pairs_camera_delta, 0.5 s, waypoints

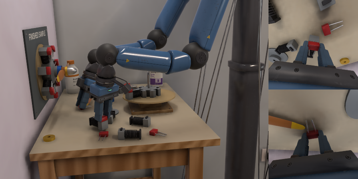R -238 69 1278, -30 95 2, 53 19 -83, 29. L -112 93 1014, -11 92 38, -66 22 -72, 29. Base. Camera 396, -4 -97 -25

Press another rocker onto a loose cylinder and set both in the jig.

R: position x=+71 y=-29 z=-91 rotation rx=-0.5 ry=-14.1 rz=-3.5 grip=-28 | L: position x=+84 y=-72 z=+20 grip=-29 | base forward=+0 left=+0 turn_left=+0.0
